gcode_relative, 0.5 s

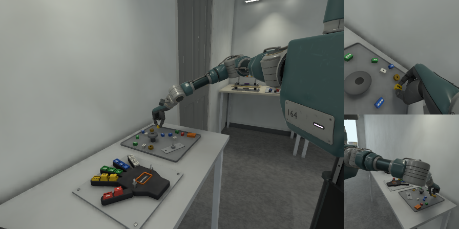R 482 -530 55, 6 -4 -100, 83 -55 8, 2, tips 15 34 124, 16 58 125, 6 44 71, -9 40 62, -21 39 56. Base. Camera 385 355 407, 2 -95 -31, -100 -1 -3

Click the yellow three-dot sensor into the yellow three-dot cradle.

G91 G1 X46.6 Y109.9 Z22.9 A0.0 B0.1 C31.0 S0.0
M100 (thumb) 0.0 -0.9 -0.3
M100 (middle) 0.1 0.3 -4.1
M100 (ring) -0.9 1.0 -3.9
M100 (little) -0.5 0.0 -3.0
